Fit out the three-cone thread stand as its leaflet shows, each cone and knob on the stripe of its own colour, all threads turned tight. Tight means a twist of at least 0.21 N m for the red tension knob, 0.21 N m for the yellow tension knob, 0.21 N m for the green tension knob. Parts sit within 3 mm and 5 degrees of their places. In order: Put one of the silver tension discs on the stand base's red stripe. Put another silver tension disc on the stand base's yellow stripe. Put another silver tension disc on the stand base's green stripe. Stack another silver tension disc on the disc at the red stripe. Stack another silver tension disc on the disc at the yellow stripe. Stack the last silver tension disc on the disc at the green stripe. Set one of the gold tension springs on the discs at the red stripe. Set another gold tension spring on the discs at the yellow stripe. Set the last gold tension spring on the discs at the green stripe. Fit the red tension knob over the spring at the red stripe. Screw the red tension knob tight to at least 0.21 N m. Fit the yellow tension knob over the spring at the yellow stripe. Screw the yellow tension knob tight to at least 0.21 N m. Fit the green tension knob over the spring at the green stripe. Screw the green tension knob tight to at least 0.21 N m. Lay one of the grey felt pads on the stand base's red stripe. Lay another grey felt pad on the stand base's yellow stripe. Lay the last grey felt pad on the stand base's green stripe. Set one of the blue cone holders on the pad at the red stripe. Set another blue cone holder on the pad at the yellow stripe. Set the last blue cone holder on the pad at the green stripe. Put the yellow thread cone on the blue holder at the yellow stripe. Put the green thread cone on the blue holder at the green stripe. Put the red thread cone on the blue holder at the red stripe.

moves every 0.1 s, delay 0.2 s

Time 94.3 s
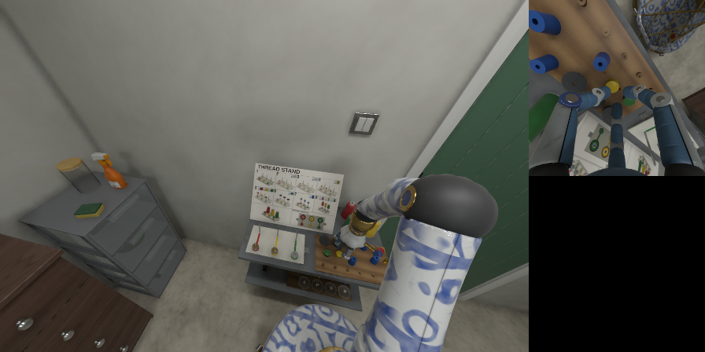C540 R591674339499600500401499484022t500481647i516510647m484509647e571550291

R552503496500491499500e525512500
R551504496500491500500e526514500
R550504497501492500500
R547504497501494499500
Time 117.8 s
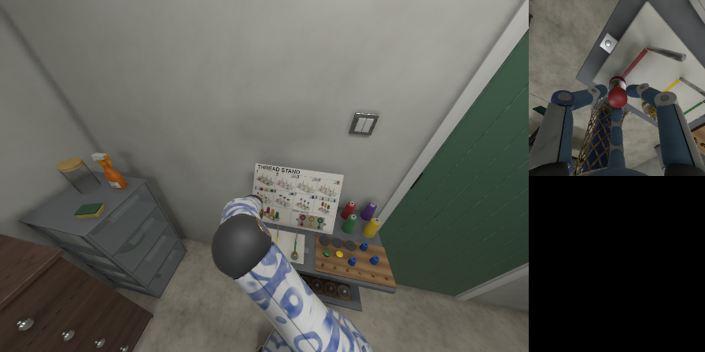C540 R491679351500600500599500511033t500475646i521512647m478512647e496565288

R500500500500447501500
R500500500500447501500
R500499500499446500500t500499500
R500499500499446500500
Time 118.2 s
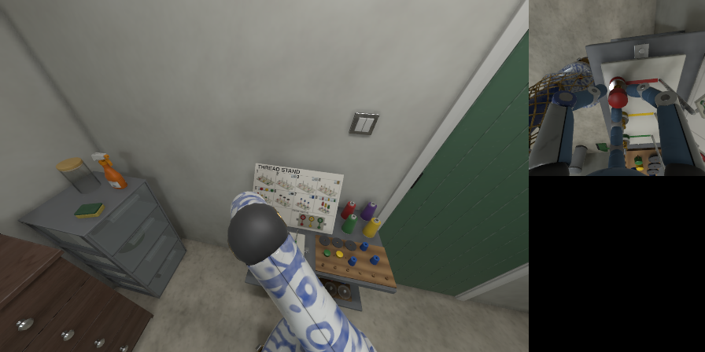C540 R492679351500600501561500579034t500475647i521512647m478512647e502562291

R500500499500447501500e514496507
R500500499500446501500
R500499500500446500500
R500500500499446500500
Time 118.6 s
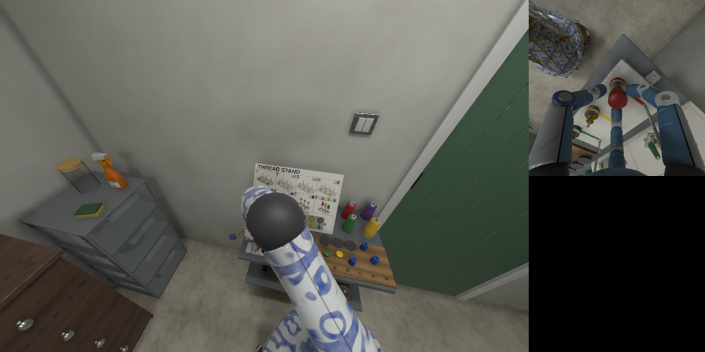C540 R492679351500600500485500599034t500474647i521512647m478512647e509560294

R500500500499447500500
R500500500499447501500
R500500500500446501500
R500500500500446501500e512499506
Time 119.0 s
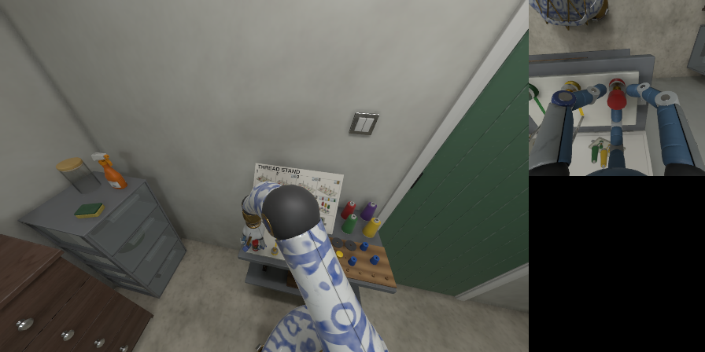C540 R492679351500600500418500557034t500474647i521512647m478512647e516559298

R499499499500447500500
R499499499500447500500
R500500500500446501500
R501500500499446501500
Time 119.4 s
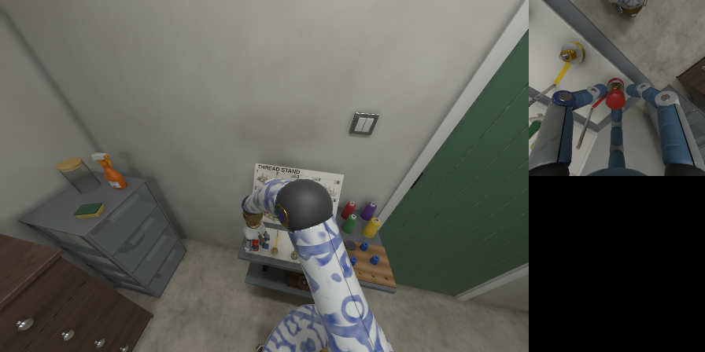C540 R491679351500600500402500480034t500474647i521512647m478512647e522559301

R500500500500446500500
R500500500500447500500
R500500500500447501500
R500499500500446501500e514503507
